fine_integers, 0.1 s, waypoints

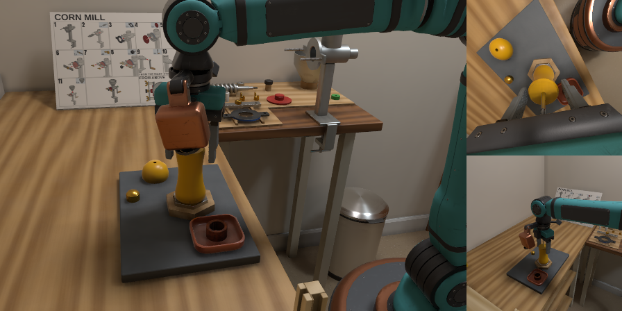R 677 29 132, 0 0 -100, -97 24 0, 66. Camera 697 670 454, -13 -88 -45, -99 13 4
67672,2878,13189,19336,-24714,48,6585

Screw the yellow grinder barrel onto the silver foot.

67743,2862,13248,27176,-15693,31,6585
